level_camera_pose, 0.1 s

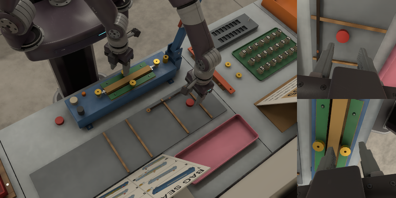R -70 858 644, 0 100 0, -85 0 53, 48. L 216 895 551, -1 100 0, 57 1 -82, 48. Base. Camera 973, 4 86 51, 100 -5 0
R483715411500600500415500553048 L554724388499600500557501418048 B500500500

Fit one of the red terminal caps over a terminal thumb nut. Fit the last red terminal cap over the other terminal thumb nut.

R472712403500600500401500513053 L553725389499600501557501418048
